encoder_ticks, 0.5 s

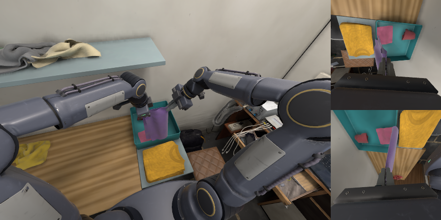R joints -3 8 -5 104 21 58 -108, 443 -153 1140, 21 59 -78, -97 0 -26, 2. L joints -34 28 8 91 -26 60 142, 446 -40 1129, 25 -13 -96, 97 1 26, 2. Torso joints 559. Base. Camera 49 -23 1572, 65 -19 -73, -28 -96 0
2011,2135,1993,3229,2283,2710,818,2,1658,2365,2145,3089,1748,2733,3659,2,559,0,0,2048

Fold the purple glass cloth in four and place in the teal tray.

2095,2180,1981,3230,2387,2611,575,0,1596,2444,2085,3084,1615,2585,3760,0,559,0,0,2048
